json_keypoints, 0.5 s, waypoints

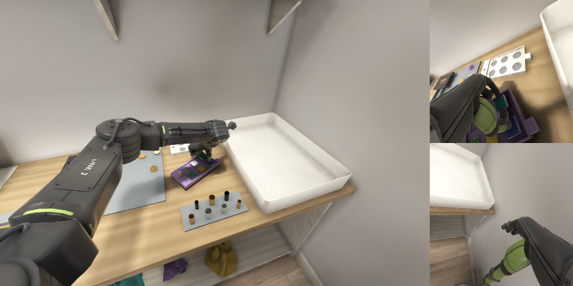R 379 -304 242, 0 0 -100, 100 0 0, 96, tips 15 -12 123, 21 106 124, 4 106 125, -13 107 122, -28 104 102. L 604 304 25, -1 1 -100, -36 -93 -1, 13, tips 18 -27 107, 18 -66 108, 6 -45 63, -10 -42 56, -22 -42 51. Base. Camera 102 33 546, 73 31 -61, 39 -92 0
{"right": {"points": [378.6, -304.2, 361.9, 320.8, -304.0, 241.8, 436.8, -304.1, 242.0], "thumb": [14.9, -12.0, 123.1], "index": [21.1, 105.7, 124.2], "middle": [3.9, 106.3, 125.3], "ring": [-12.5, 106.7, 121.6], "little": [-28.1, 104.4, 102.2]}, "left": {"points": [604.6, 302.3, 145.2, 597.8, 288.0, 25.1, 609.8, 319.3, 25.4], "thumb": [17.9, -26.9, 106.6], "index": [17.6, -66.0, 107.8], "middle": [6.3, -44.7, 62.8], "ring": [-9.7, -42.4, 55.9], "little": [-22.0, -41.7, 51.3]}, "base": [0.0, 0.0, 0.000]}

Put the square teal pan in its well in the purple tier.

{"right": {"points": [379.2, -303.2, 362.0, 320.9, -303.4, 242.2, 436.9, -303.3, 241.9]}, "left": {"points": [604.8, 302.6, 145.2, 595.8, 283.2, 25.1, 611.7, 323.9, 25.3], "thumb": [16.7, -19.9, 106.9], "index": [16.9, -72.8, 107.9], "middle": [6.3, -42.5, 70.1], "ring": [-9.7, -41.4, 60.0], "little": [-21.0, -38.5, 55.4]}, "base": [-0.1, 0.1, 0.000]}
